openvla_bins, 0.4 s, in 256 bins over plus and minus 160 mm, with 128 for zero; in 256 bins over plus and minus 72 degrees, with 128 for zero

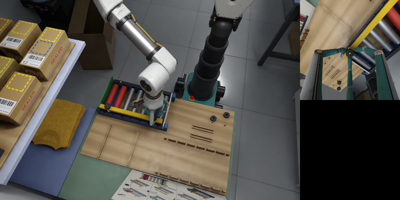R 16 75 955, 3 49 87, 13 -86 49, 35, tips 0 -25 199, 21 12 199, -20 11 199. Base. Camera 1765, -2 -49 -87

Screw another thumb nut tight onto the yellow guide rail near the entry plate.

128 128 129 128 106 88 51 128 128 128 128 128 128 128 128 128 128 128 128
